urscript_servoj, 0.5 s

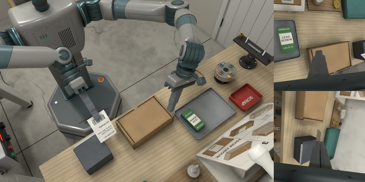R joints 136 17 -119 124 -112 65 19, 619 -28 177, 75 6 -66, 65 6 75, 0. L joints 100 44 -81 78 -74 84 42, 730 251 135, 18 -39 -90, 6 -91 40, 0. Torso joints 558. Base. Camera 1053 -74 983, -47 25 -85, 52 85 -4
servoj([2.3767, 0.3041, -2.0734, 2.1686, -1.9465, 1.1263, 0.3306]) # right
rq_move(255) # right
servoj([1.7381, 0.7597, -1.4131, 1.3639, -1.2971, 1.4700, 0.7384]) # left
rq_move(255) # left
set_torso([0.558])
set_base([0.000, 0.000, 0.0000])

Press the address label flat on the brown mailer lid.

servoj([2.3004, 0.0117, -2.0111, 1.8583, -1.8968, 1.1506, 0.3322]) # right
servoj([1.7393, 0.7597, -1.4127, 1.3656, -1.2968, 1.4704, 0.7402]) # left
set_base([0.000, 0.000, 0.0001])
